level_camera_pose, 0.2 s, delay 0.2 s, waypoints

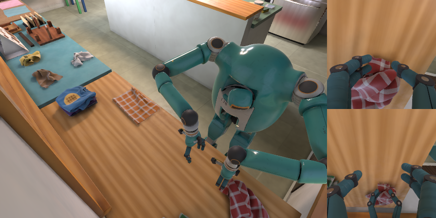R 154 868 482, 19 96 -19, 65 2 76, 80, tips 0 -49 146, 12 48 147, -12 48 146. L 282 920 373, -1 100 0, 56 1 83, 39, tips 0 29 145, 12 -27 147, -12 -28 147. Base. Camera 1761, 0 74 67, 100 0 0
R538717370519596481565502576080t500500500i500500500m500500500 L570730343499600500556501583039t500500500i500500500m500500500 B500500500

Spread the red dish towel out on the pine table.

R538717370518596481565503576080m500500501 L571733343500600500562500579035t500496499i500503499m500503499
